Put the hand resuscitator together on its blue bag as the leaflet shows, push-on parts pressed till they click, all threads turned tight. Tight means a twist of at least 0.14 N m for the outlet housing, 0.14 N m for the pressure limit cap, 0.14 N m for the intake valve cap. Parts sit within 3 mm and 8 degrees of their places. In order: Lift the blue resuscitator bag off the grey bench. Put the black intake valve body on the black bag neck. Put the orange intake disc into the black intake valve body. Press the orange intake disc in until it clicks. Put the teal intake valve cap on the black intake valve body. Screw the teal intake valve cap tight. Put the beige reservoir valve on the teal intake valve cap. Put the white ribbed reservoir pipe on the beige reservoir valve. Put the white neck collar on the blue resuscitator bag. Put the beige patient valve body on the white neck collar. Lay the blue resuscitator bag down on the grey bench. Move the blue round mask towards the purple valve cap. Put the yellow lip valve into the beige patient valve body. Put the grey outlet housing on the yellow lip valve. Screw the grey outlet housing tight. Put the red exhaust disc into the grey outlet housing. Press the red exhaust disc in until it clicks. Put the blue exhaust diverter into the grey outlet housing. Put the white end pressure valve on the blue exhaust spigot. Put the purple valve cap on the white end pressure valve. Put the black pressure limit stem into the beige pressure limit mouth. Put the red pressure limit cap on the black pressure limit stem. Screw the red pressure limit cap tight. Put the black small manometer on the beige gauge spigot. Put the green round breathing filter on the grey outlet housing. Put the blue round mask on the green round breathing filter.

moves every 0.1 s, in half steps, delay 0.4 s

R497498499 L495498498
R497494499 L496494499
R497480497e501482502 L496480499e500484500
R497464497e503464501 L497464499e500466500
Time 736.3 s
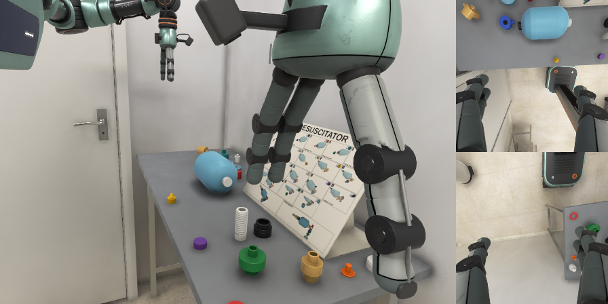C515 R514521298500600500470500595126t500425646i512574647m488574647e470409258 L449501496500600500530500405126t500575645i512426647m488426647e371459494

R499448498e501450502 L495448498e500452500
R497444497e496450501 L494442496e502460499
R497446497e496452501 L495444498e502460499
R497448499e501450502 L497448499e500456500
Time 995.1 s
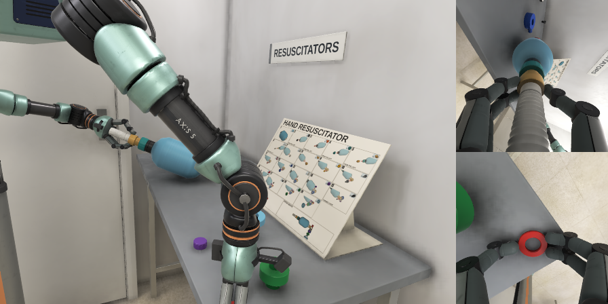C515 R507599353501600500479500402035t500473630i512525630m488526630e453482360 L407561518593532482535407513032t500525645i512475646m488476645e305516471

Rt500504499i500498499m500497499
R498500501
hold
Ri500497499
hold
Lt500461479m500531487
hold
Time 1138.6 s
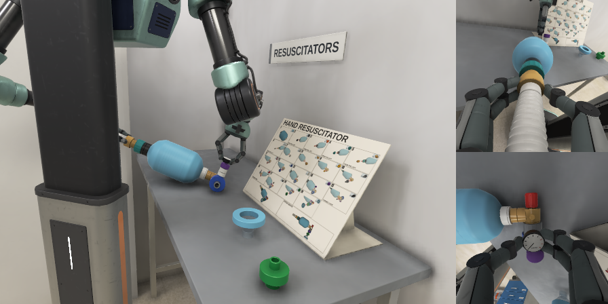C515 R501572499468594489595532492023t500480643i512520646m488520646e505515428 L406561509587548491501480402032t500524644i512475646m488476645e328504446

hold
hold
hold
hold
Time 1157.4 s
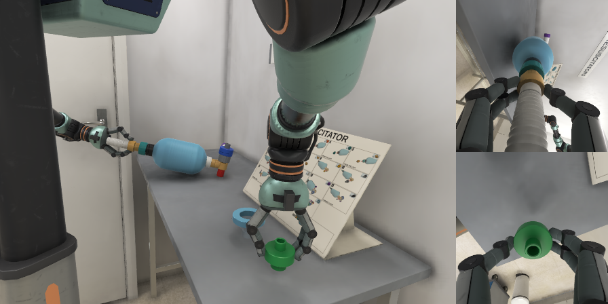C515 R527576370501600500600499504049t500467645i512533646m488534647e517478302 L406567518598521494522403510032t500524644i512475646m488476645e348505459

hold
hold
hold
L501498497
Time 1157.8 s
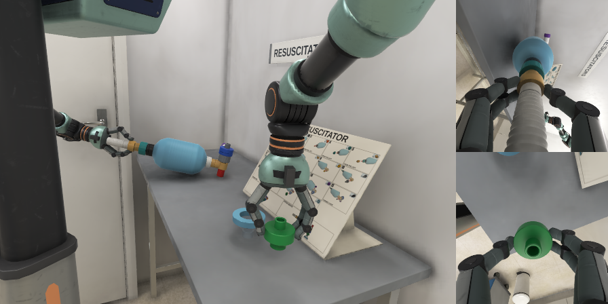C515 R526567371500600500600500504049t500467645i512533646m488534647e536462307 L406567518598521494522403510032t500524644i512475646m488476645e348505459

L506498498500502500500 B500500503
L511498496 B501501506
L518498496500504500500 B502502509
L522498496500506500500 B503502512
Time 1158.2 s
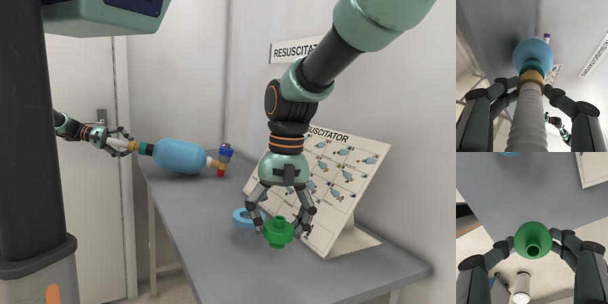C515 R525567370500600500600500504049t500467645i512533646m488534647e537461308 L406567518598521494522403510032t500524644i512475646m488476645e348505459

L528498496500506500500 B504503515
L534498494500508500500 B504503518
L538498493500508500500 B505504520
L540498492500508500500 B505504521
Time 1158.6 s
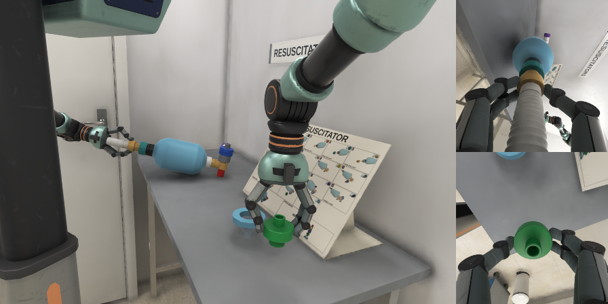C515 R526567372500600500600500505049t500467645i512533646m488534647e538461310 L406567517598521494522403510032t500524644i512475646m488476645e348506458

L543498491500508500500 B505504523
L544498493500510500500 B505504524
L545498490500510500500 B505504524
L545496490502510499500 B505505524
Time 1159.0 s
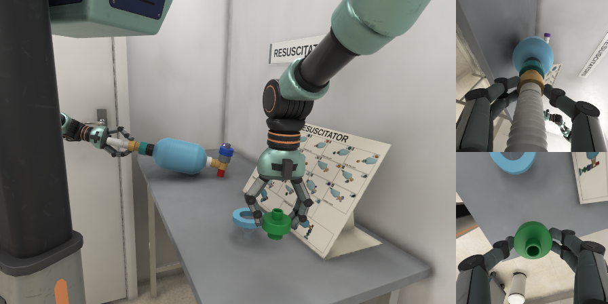C515 R526567379500600500600500510049t500467645i512533646m488534647e541461317 L406567518598521494522403510032t500524644i512475646m488476645e348507457

L543498491502510499500 B505505523
L540498492500510500500 B505504522
L535498492500508500500 B505504521
L532498493500506500500 B504503519
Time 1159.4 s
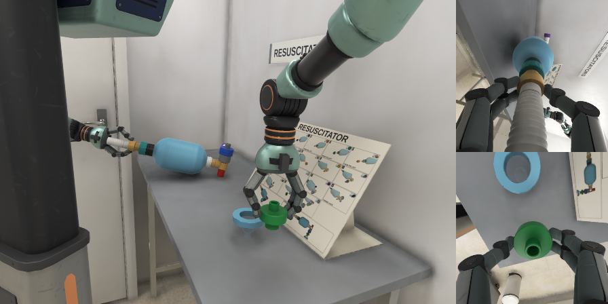C515 R526567389500600500599500517049t500467645i512533646m488534647e545461328 L406567518598521494522403511032t500524644i512475646m488476645e348509456

L530496494500506500500 B504503516
L525496493500506500500 B503502514
L519496493 B502502510
L511498496500502500500 B501501508
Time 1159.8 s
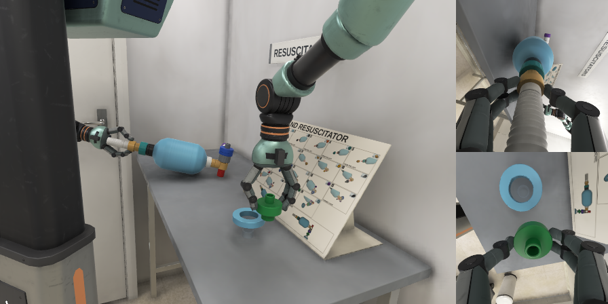C515 R525567398500600500597500523049t500467645i512533646m488534647e548461338 L406567518598521494521403510032t500524644i512475646m488476645e348511455

L505498496500502500500
hold
hold
hold
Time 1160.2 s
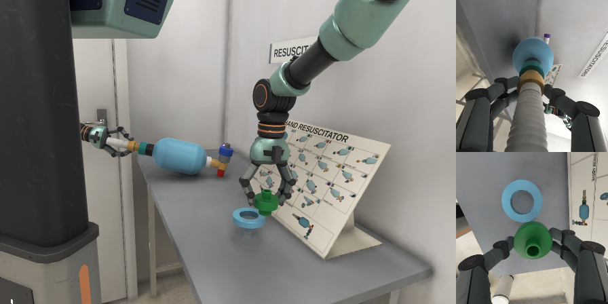C515 R524567403500600500596500527049t500467645i512533646m488534647e549461345 L406567518598521495522403510032t500524644i512475646m488476645e348512454

hold
hold
R508500499491518499500t500526492i500479495m500478494
R513502502484538502500t500537485i500470491m500469490
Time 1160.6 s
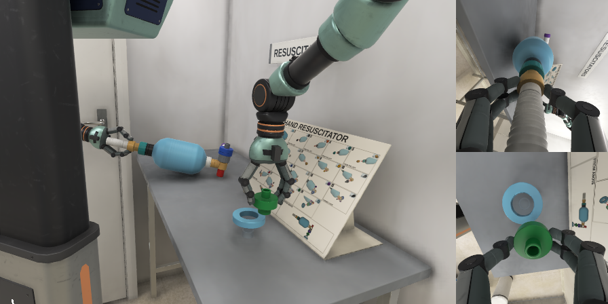C515 R524567404500600500596500527049t500467645i512533646m488534647e550461346 L405567517598521495522403511032t500524644i512475646m488476645e348512453

R497500510474556509500
R473496520467562520500
R442484540468556535500t500535486i500472491m500470491
R425474558472546542500t500534487i500472492m500471492
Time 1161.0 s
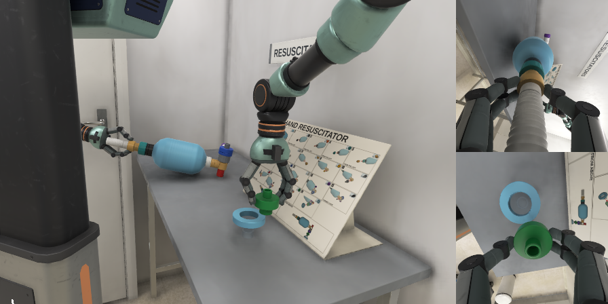C515 R525567404500600496598501520049t500467645i512533646m488533646e548463345 L405567518598521495522403511032t500524644i512475646m488476645e348512454

R438476577483532536500
R467488592493524524500
R504508607503520508500t500533488i500473492m500472492
R530524615509520495500i500474492
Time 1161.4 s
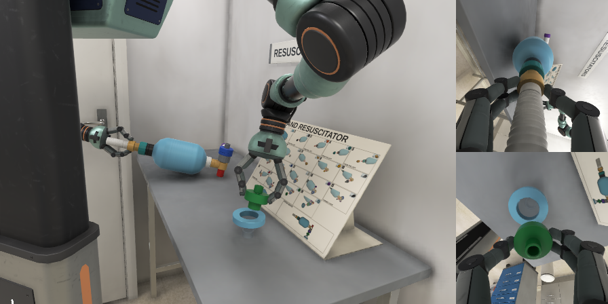C515 R517565410478595479596518478048t500467645i512532646m488533646e535484345 L405567517598521495522403510032t500524644i512475646m488476645e348512454

R537528623511520488500
R534524626512520485500t500532488
R525514631511516488500
R516506634509514488500
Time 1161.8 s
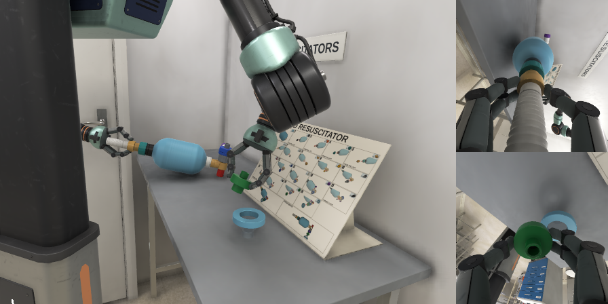C515 R512565430461590481587529461048t500467645i512532646m488533646e523505360 L405567518598521495522403511032t500524644i512475646m488476645e348512454

R500494633507510491500
R490484635507506491500
R480472634507502491500
R471464627506500492500
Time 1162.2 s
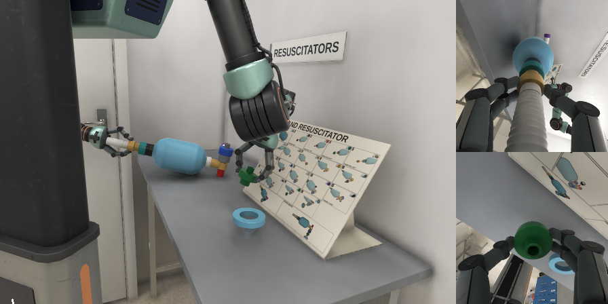C515 R518569457466594492584526452048t500467645i512532646m488533646e514515383 L405567518598521495522403511032t500524644i512475646m488476645e348512453

R460454622504496492500
R455444618504494492500
R449432613503490490500
R447428603503490490500
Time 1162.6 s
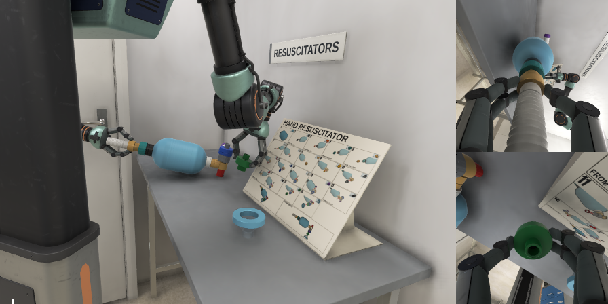C515 R515566485471596497583523450048t500467645i512532646m488533646e506516409 L405567518598521495522403511032t500524644i512475646m488476645e348512453

R453438578504490492500
R465454552504492494500
R484476521
hold
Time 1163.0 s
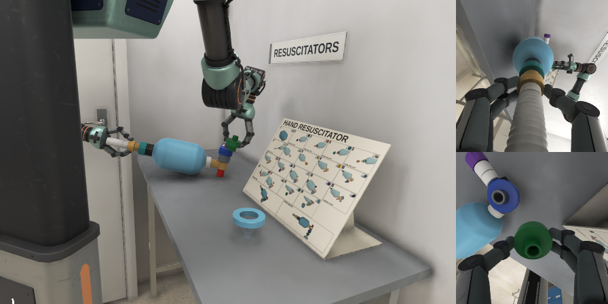C515 R506554509477597497587519455048t500467645i512532646m488533646e497507433 L405567518598521495522403511032t500524644i512475646m488476645e348512453

R503498497500500500500 L501496496
hold
R501498497
R502500499
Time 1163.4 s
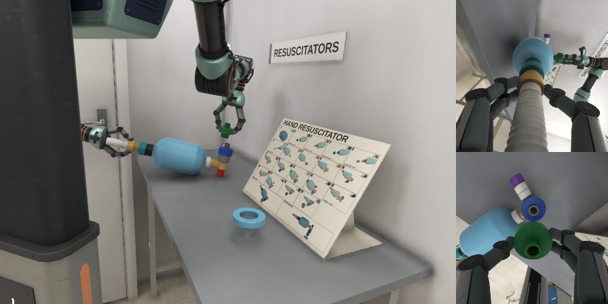C515 R500547519481598497590517459048t500467645i512532646m488533646e491500444 L405567518598521494521403511032t500524644i512475646m488476645e348512453

R506504511
R512512523502500499500
R517518530
R519524529
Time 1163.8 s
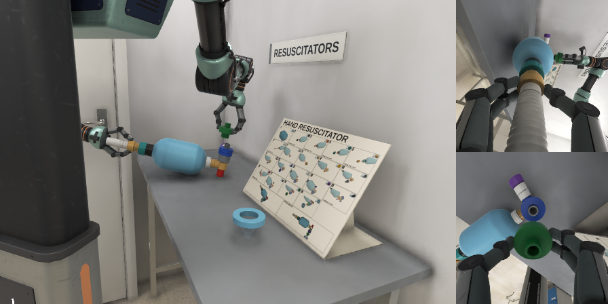C515 R500547519481598497590517459048t500467645i512532646m488533646e491499444 L405567518598521495522403511032t500524644i512475646m488476645e348512453

R514520523
R506512511
R501504502502500499500
hold
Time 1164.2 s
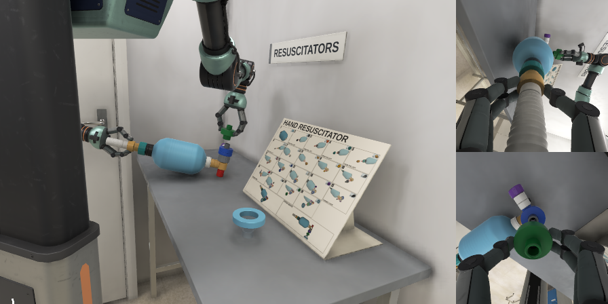C515 R502550525481598498590517459048t500467645i512532646m488533646e494496448 L405567518598521495522403511032t500524644i512475646m488476645e348512453

hold
hold
hold
hold
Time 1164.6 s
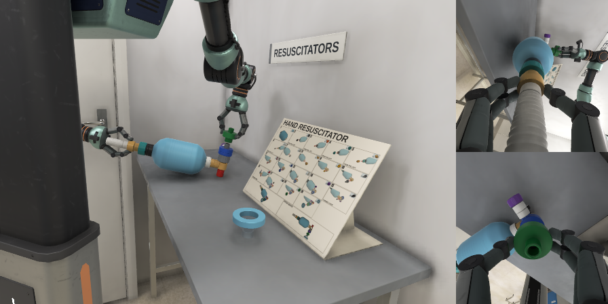C515 R504553528481598498590516459048t500467645i512532646m488533646e496492451 L405567518598521495522403511032t500524644i512475646m488476645e348512453

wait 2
R500498494t500540482i500467489m500466488
R500502494t500542481i500465488m500464487
R500506494t500542480i500465487
R498508494
R498508494500502500500
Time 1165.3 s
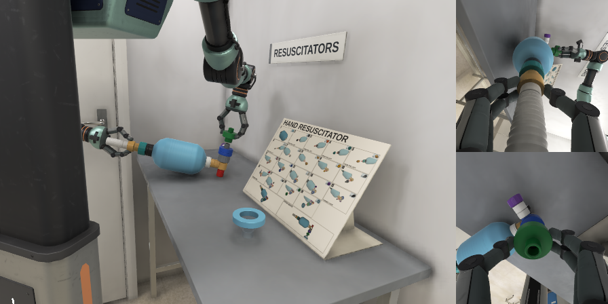C515 R504553528481598498590516459048t500467645i512532646m488533646e496492451 L405567518598521495522403511032t500524644i512475646m488476645e348512453

R499508496
R499510496
R499510496
R499510496
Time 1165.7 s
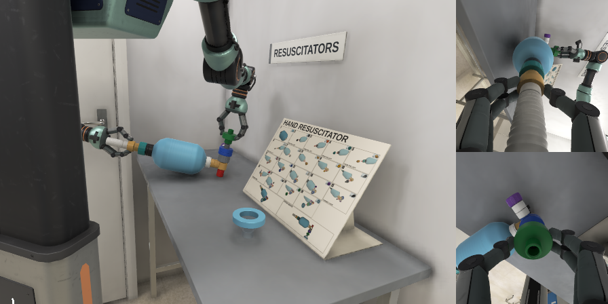C515 R503554527481598498590516459048t500468645i512532646m488533646e496492450 L405567518598521495522403511032t500524644i512475646m488476645e348512453

R499508496
R499508496
R499508496
R499508496
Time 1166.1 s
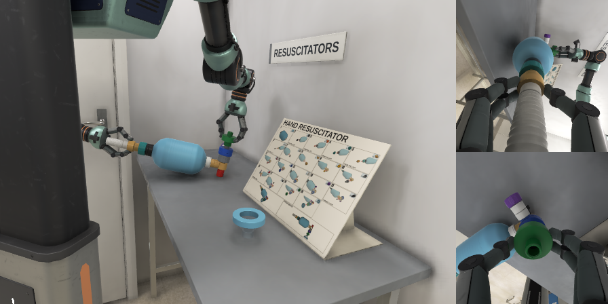C515 R503557527481598498589516458048t500468645i512532646m488533646e495493450 L405567518598521495522403510032t500524644i512475646m488476645e348512453

R499508496
R498512494
R498516494
R496520495
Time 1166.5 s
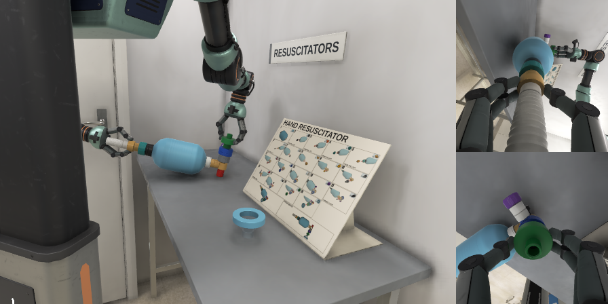C515 R502559527481598498589516458048t500468645i512532646m488533646e495492450 L405567518598521495522403510032t500524644i512475646m488476645e348512453

R495524493
R495526493
hold
hold
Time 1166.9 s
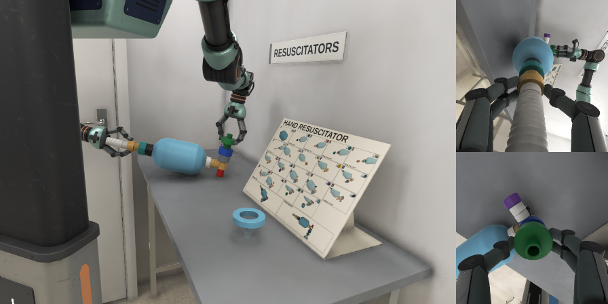C515 R502559527482598499590516459048t500468645i512532646m488533646e496492451 L405567517598521495522403510032t500524644i512475646m488476645e348512453

hold
R494528489
R494532489
R494534489
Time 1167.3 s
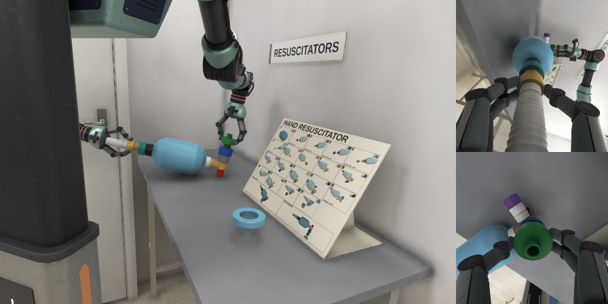C515 R502559528482598499590516459048t500468644i512532646m488533646e496491452 L405567517598521495522403511032t500524644i512475646m488476645e348512453

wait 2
R498514488
R502498489
R503496490
R502494493
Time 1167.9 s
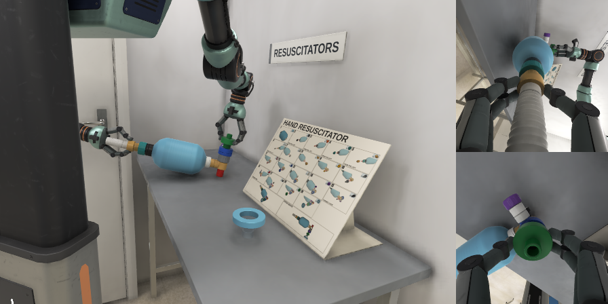C515 R502560528482598499590516459048t500467644i512532646m488532645e496490452 L405567517598521495522403511032t500524644i512475646m488476645e348512453

hold
hold
hold
hold
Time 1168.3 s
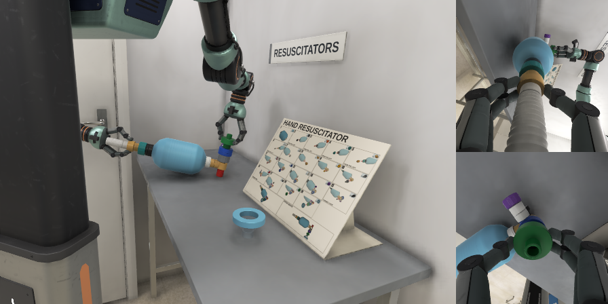C515 R502559527481598498590516458048t500467644i512532646m488532646e495492451 L405567518598521495522403511032t500524644i512475646m488476645e348512453

hold
R499498498t500534487i500474492m500473492
Rt500512498i500491499m500490499
Rt500499500i500501500m500501500
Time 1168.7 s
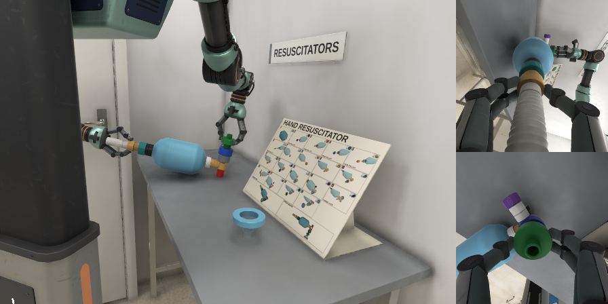C515 R502559527481598498589516458048t500467644i512532646m488533646e495493450 L405567518598521494522403510032t500524644i512475646m488476645e348512453

Rt500498500i500502500m500502500
Rt500497500i500502500m500502500
R501496497t500497500i500503500m500503500
R503490497t500492500i500508500m500507500
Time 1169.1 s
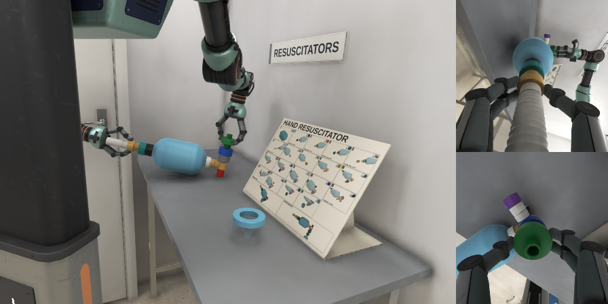C515 R502559527481598498589516458049t500467644i512533646m488533646e495492450 L405567518598521494522403511032t500524644i512475646m488476645e348512453

R505484496t500494500
R507474495i500505500m500504500
R507466495t500498501i500501500
R508460497
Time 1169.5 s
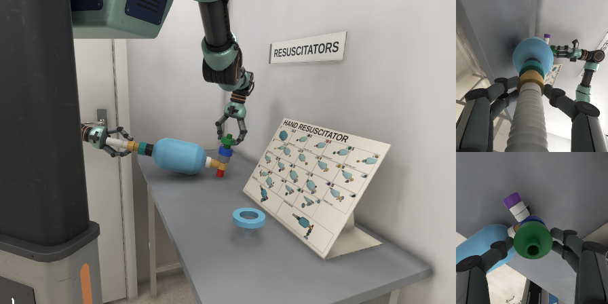C515 R502559527481598498590516458057t500463645i512536646m488537646e495492450 L405567518598521494522403511032t500524644i512475646m488476645e348512453

R508462497
R506474498
hold
hold
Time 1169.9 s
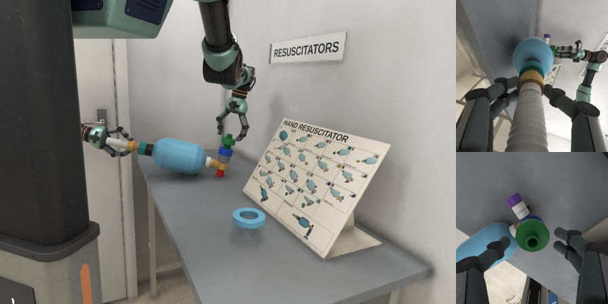C515 R503553527481598498589516459068t500457645i512542646m488542646e496493450 L405567518598521494522403511032t500524644i512475646m488476645e348512453

hold
R520498503520498502500t500492500i500508500m500509500
R540492511541496502500t500483500i500517500m500517500
R554480509555494500500i500516500m500516500
R556464503563492497500
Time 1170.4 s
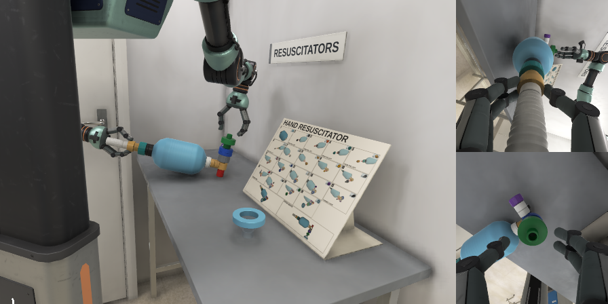C515 R504549527481598498589516458068t500457646i512542646m488542646e496492450 L405567518598521494522403511032t500524644i512475646m488476645e348512453

R550444493568488493500
R538426482568484489500
R521408469569480484500
R500400458564476482500
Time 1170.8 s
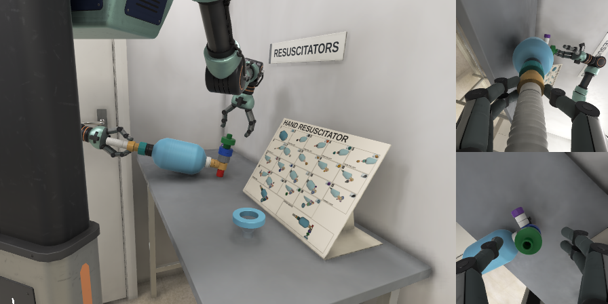C515 R510548530480596520590526466095t500443646i512555647m488555647e499500442 L405567518598521494522403511032t500524644i512475646m488476645e348512453

R485410444553476481500
R481446433536480483500
R486496424514486486500
R497546418494492489500
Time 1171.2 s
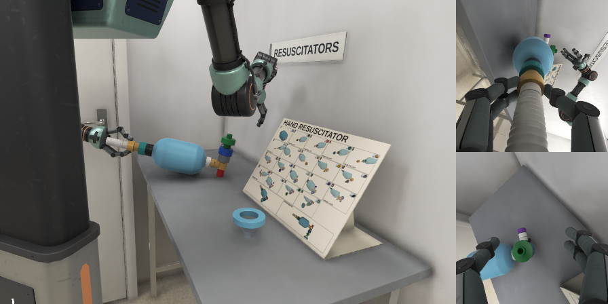C515 R519534528482578560595530489102t500440646i512559647m488559646e504512421 L405567517598521494522403511032t500524644i512475646m488476645e348512453

R505578413480496490500
R509590406473498490500
R507588400473498488500
R505586394473498488500
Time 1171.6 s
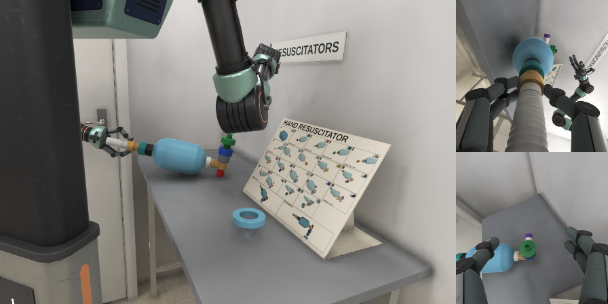C515 R515522516481562576598518510102t500440646i512559647m488559646e508517400 L405567517598521494522403511032t500524644i512475646m488476645e348512453

R505578392471496489500
R505572388471496489500
R503568387471494489500
R501564381471494489500
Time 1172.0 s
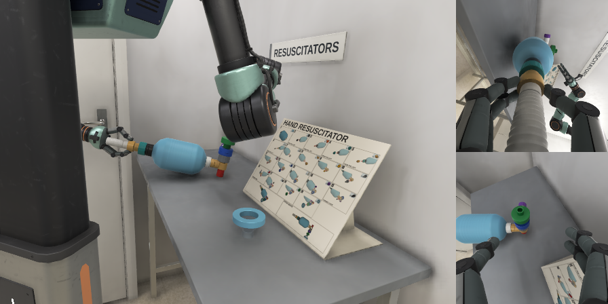C515 R517539497484575565599512509102t500440646i512559647m488559646e510517384 L405567518598521494522403511032t500524644i512475646m488476645e348512453

R497556378469492490500
R499552375469490490500
R497546372469490490500
R497540370469488490500
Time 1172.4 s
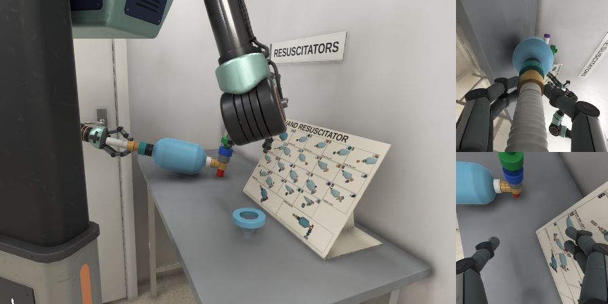C515 R518555474489587548599506511102t500440646i512559647m488559646e511513368 L405567517598521494522403511032t500524644i512475646m488476645e348512453

R493530371469488492500
R493524371469488492500
R492518380472488493500
R495510406477490495500
